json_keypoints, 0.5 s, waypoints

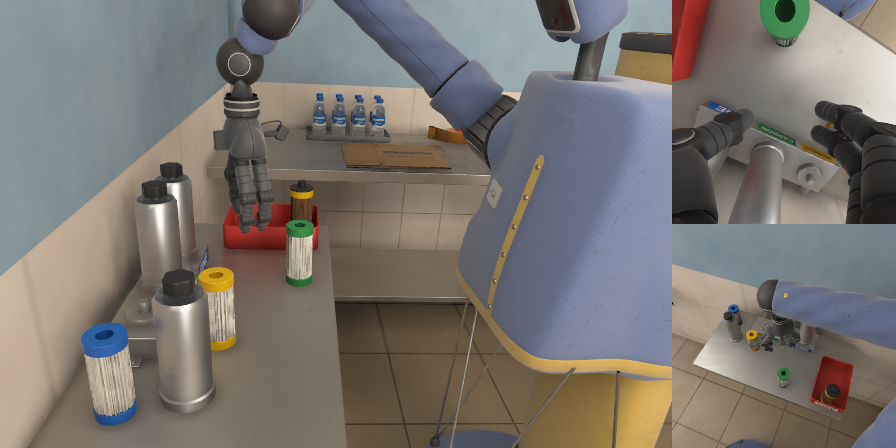R 627 -59 170, -1 -1 -100, -34 94 -1, 64, tips 0 -44 176, 15 43 177, -15 43 178. Base. Camera 583 807 511, -13 -91 -39, -99 12 5
{"arm": {"points": [628.1, -58.0, 290.5, 641.7, -99.0, 170.8, 612.8, -19.7, 170.1], "thumb": [0.0, -44.1, 176.0], "index": [15.2, 43.0, 177.5], "middle": [-15.2, 42.7, 177.8]}, "base": [0.0, 0.0, 0.000]}

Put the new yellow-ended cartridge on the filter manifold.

{"arm": {"points": [668.1, 95.9, 282.6, 683.3, 55.6, 162.7, 652.8, 135.4, 162.5], "thumb": [0.0, -44.8, 176.1], "index": [15.2, 43.8, 177.5], "middle": [-15.2, 43.5, 177.8]}, "base": [-0.1, 0.1, 0.000]}
